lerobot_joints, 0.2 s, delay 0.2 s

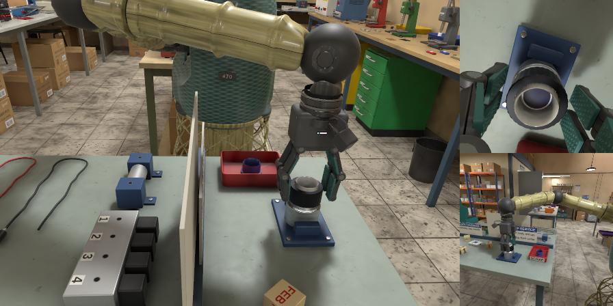R joints 105 13 77 81 106 83 -115, 800 119 942, 0 0 -100, 1 -100 0, 70. Torso joints 545. Base. Camera 1298 -52 1270, -88 6 -46, 5 100 4
{"j1.pos": 105.2, "j2.pos": 12.6, "j3.pos": 77.0, "j4.pos": 80.7, "j5.pos": 106.2, "j6.pos": 83.3, "j7.pos": -115.4, "grip.pos": 62, "t1.pos": 545.0, "forward.pos": 0.0, "left.pos": 0.0, "turn_left.pos": 0.0}

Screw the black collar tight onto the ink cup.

{"j1.pos": 105.2, "j2.pos": 12.6, "j3.pos": 77.0, "j4.pos": 80.8, "j5.pos": 106.3, "j6.pos": 83.3, "j7.pos": -115.3, "grip.pos": 45, "t1.pos": 545.0, "forward.pos": -0.1, "left.pos": 0.0, "turn_left.pos": 0.0}
